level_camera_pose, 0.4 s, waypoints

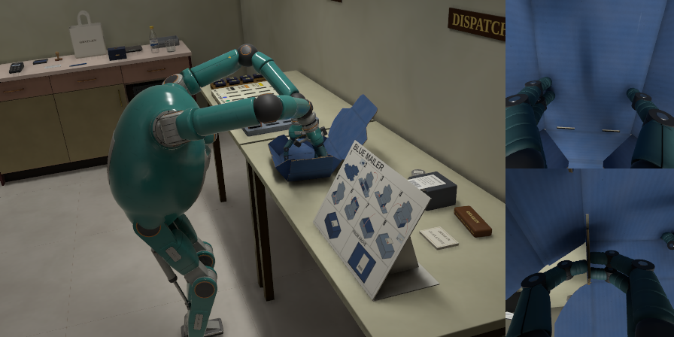R 209 813 1807, 34 94 6, -12 -2 99, 0, tips 0 -10 130, 12 6 131, -12 5 130. L 129 859 1957, 3 99 -11, -100 2 -10, 109, tips 0 65 146, 12 -63 147, -12 -61 147. Base. Camera 879, -4 41 91, 100 9 0
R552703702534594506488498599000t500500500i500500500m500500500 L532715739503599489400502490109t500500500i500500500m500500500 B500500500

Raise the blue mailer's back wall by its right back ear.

R545710701533594503488501599000t500512491i500488492m500491495 L532718740502599489401500488095t500495501m500503501
